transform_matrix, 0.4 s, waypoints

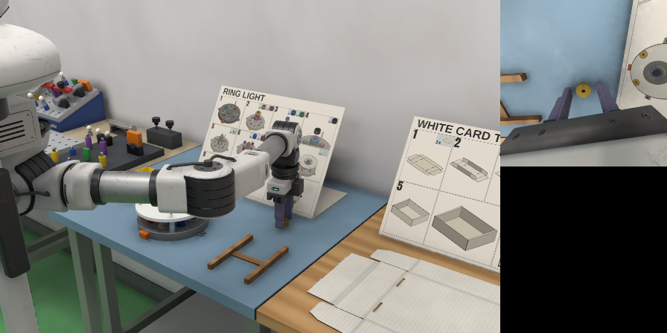R 773 -229 20, 0 1 -100, 98 22 0, 45. Base. Camera -219 -927 668, 72 58 -38, 62 -78 -2
matrix: -0.219 0.976 -0.003 0.773 0.976 0.219 0.011 -0.229 0.011 0.000 -1.000 0.020; gripper: 0.045
base: 0.000 0.000 0.000

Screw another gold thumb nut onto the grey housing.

matrix: -0.222 0.975 -0.003 0.773 0.975 0.222 0.011 -0.229 0.011 0.000 -1.000 0.016; gripper: 0.005
